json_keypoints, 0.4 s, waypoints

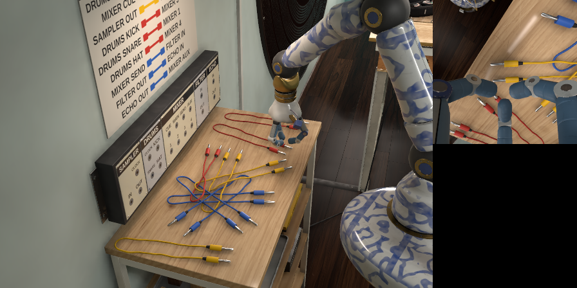R 483 -63 107, 0 0 -100, 91 40 0, 16, tips 0 -19 131, 13 7 131, -13 7 131. Base. Camera -117 947 896, 54 -63 -56, -78 -62 -5
{"arm": {"points": [483.4, -62.5, 226.7, 466.4, -70.3, 106.8, 499.8, -55.6, 106.7], "thumb": [0.0, -19.0, 131.3], "index": [12.8, 7.4, 131.0], "middle": [-12.9, 7.3, 131.1]}, "base": [0.0, 0.0, 0.000]}

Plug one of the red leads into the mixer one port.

{"arm": {"points": [483.1, -62.4, 227.1, 465.0, -70.8, 107.1, 501.0, -54.9, 107.0], "thumb": [0.0, -17.6, 133.2], "index": [15.6, 9.2, 132.9], "middle": [-15.6, 9.2, 132.9]}, "base": [5.6, -7.8, 0.018]}
